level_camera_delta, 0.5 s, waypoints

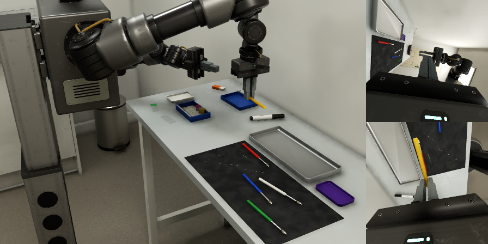R 192 538 1231, 0 100 0, -91 0 -41, 7. L 98 521 1437, 70 0 -71, 0 -100 0, 0. Camera 751, -1 45 89, 100 3 0

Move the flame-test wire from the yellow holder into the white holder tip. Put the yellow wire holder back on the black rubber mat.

R582578352500497500493 L501501499500500500500
